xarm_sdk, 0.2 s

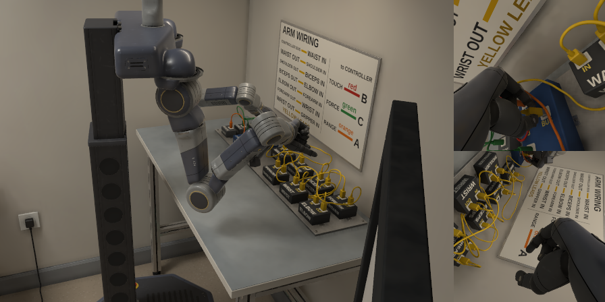R 455 -244 1052, 85 0 -53, 1 100 0, 19, tips 15 23 125, 16 71 125, 6 43 74, -10 40 66, -21 39 60. L 480 280 881, -3 31 -95, -94 -32 -8, 1, tips 12 -35 124, 16 -56 126, 7 -45 63, -10 -43 56, -22 -42 51. Base. Camera -58 -1413 1637, 20 88 -43, 98 -21 3
right.set_servo_cartesian([454.7, -244.3, 1052.0, 180.0, 58.0, 179.7])
right.set_gripper_position(168)
right.move_thumb(15.4, 23.4, 124.7)
right.move_index(15.5, 71.2, 125.3)
right.move_middle(5.8, 43.5, 73.7)
right.move_ring(-10.0, 39.8, 66.1)
right.move_little(-21.1, 38.9, 59.9)
left.set_servo_cartesian([479.8, 279.6, 881.0, -175.4, 17.2, -70.0])
left.set_gripper_position(8)
left.move_thumb(11.7, -34.6, 124.1)
left.move_index(15.9, -56.0, 126.1)
left.move_middle(6.5, -45.2, 62.6)
left.move_ring(-10.4, -43.0, 55.5)
left.move_little(-22.0, -41.9, 50.5)
base.move(0.0, 0.0, 0.0)

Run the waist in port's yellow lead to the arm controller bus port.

right.set_servo_cartesian([455.4, -244.8, 1051.5, 180.0, 58.0, 179.7])
right.set_gripper_position(167)
right.move_thumb(15.6, 22.7, 124.0)
right.move_index(15.4, 70.6, 125.3)
right.move_middle(5.7, 43.5, 73.9)
right.move_ring(-10.1, 39.7, 65.9)
right.move_little(-20.8, 38.8, 60.0)
left.set_servo_cartesian([478.9, 277.0, 873.4, -175.9, 16.9, -70.3])
left.set_gripper_position(0)
left.move_thumb(16.9, -56.9, 115.9)
left.move_index(21.0, -31.1, 114.4)
left.move_ring(-10.6, -43.3, 55.2)
left.move_little(-21.2, -41.0, 51.2)
